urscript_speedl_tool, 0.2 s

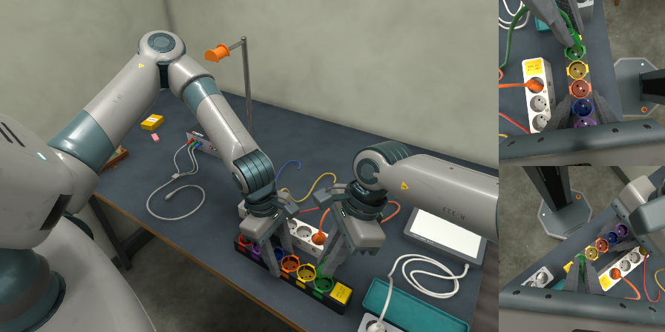R 116 580 373, -26 96 -3, -13 0 99, 12. L 31 663 439, 20 97 -16, -61 0 -79, 50. Camera 1490, -5 64 77, 100 7 0

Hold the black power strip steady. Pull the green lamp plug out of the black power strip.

speedl(in_tool([0.000, 0.000, 0.000, 0.00, 0.00, 0.00]), a=5) # right
rq_move(255) # right
speedl(in_tool([0.001, 0.002, 0.000, 0.03, -0.01, 0.01]), a=5) # left
rq_move(120) # left
